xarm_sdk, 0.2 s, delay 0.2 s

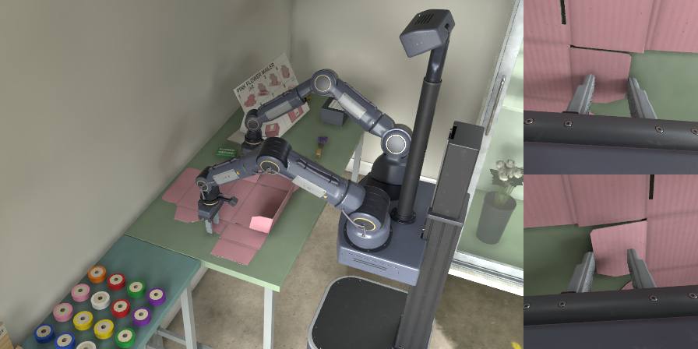R 606 -128 29, 0 9 -100, 0 100 9, 41. L 604 225 17, 0 -6 -100, 0 100 -6, 41. Base. Camera -135 1530 1408, 31 -73 -61, -92 -39 1
right.set_servo_cartesian([605.6, -128.3, 28.6, 175.0, -0.1, -179.8])
right.set_gripper_position(316)
left.set_servo_cartesian([603.9, 225.3, 16.7, -176.7, 0.0, -179.7])
left.set_gripper_position(314)
base.move(0.0, 0.0, 0.0)

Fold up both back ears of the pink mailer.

right.set_servo_cartesian([604.8, -100.9, 72.8, 161.8, -0.2, -179.9])
right.set_gripper_position(309)
left.set_servo_cartesian([603.3, 212.9, 50.1, -167.2, 0.1, -180.0])
left.set_gripper_position(306)
